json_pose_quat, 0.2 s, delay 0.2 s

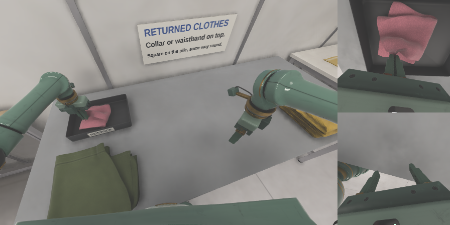R 346 -273 179, -1 0 -100, 71 -71 0, 81. L 534 384 75, -1 1 -100, 4 -100 -1, 4. Base. Head -4 52. Camera 135 -5 585, 61 -4 -79, -7 -100 0
{"right": {"position": [0.346, -0.273, 0.179], "rotation": [0.000, -0.924, -0.383, 0.003], "gripper": 0.081}, "left": {"position": [0.534, 0.384, 0.075], "rotation": [0.004, -1.000, -0.022, 0.006], "gripper": 0.004}, "base": [0.000, 0.000, 0.000], "head": [-0.070, 0.907]}

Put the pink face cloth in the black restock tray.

{"left": {"position": [0.532, 0.405, 0.063], "rotation": [0.003, -1.000, 0.025, 0.003], "gripper": 0.000}}
